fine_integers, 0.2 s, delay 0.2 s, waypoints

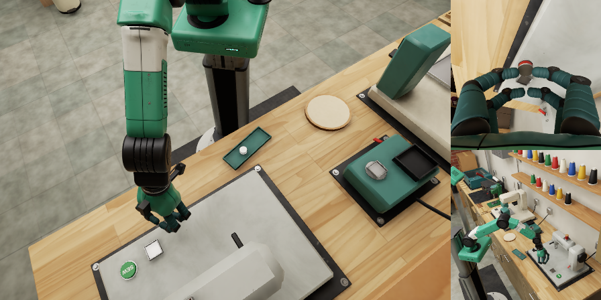R 712 50 110, 26 -7 -96, 26 96 0, 18, tips 18 -17 131, 18 17 131, -18 9 129, -18 -9 129. Camera 823 284 747, -46 -18 -87, -23 97 -8
71165,5044,11009,3815,28468,-536,1788,1842,-1683,13083,1842,1705,13126,-1842,923,12868,-1842,-925,12867

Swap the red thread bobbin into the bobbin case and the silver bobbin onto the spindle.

78731,2388,10457,3798,28399,-550,380,1842,-1299,12896,1842,1060,12808,-1842,1036,12878,-1842,-935,12869
